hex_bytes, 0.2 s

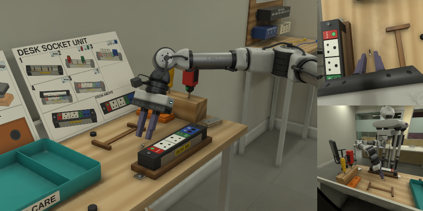R -38 443 942, -26 88 -39, -84 -1 54, 22. Base. Camera 1281, 0 35 94, 100 -1 0

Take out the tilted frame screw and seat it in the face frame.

7D38077E7805A41806CC9800800800
